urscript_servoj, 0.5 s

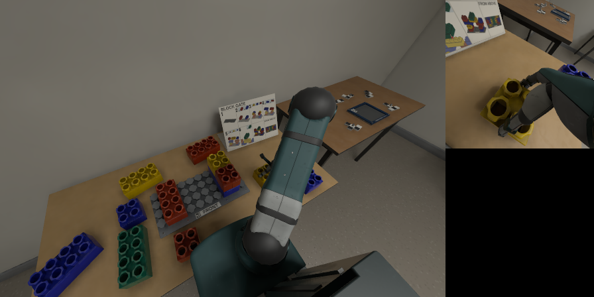R joints 49 39 133 -23 40, 369 -300 71, 30 25 -92, 16 -96 -21, 96, tips 16 -12 123, 21 104 125, 4 106 125. Torso joints 627. Base. Camera 11 141 856, 60 -27 -75, -41 -91 0
servoj([0.8493, 0.6845, 2.3292, -0.3988, 0.7044])
rq_move(0)
set_thumb([0.016, -0.012, 0.123])
set_index([0.021, 0.104, 0.125])
set_middle([0.004, 0.106, 0.125])
set_torso([0.627])
set_base([0.000, 0.000, 0.0000])

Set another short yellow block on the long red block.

rq_move(20)
set_thumb([0.015, -0.006, 0.125])
set_index([0.021, 0.100, 0.126])
set_middle([0.004, 0.096, 0.125])
set_base([0.000, 0.000, 0.0005])
